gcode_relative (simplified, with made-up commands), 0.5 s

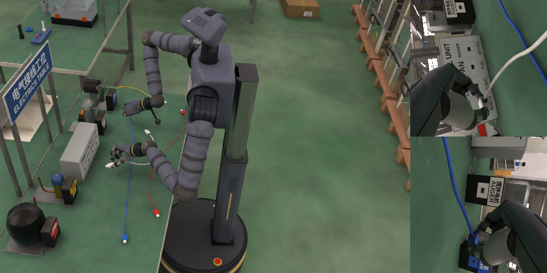R 432 -301 76, 39 -66 -64, 86 50 0, 6, tips 15 33 124, 16 61 125, 7 45 63, -10 43 56, -22 42 51. L 456 79 76, 69 34 -64, -45 90 0, 6, tips 15 -32 124, 15 -61 125, 6 -45 63, -10 -43 56, -22 -41 51. Base. Camera 158 1471 1481, -6 -75 -66, -100 2 7

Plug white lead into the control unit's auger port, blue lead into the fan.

T1 G91 G1 X4.6 Y-48.0 Z8.4 A0.0 B-0.2 C19.5 S0.1
T2 G91 G1 X11.7 Y-60.0 Z8.6 A0.2 B0.1 C-13.1 S0.3
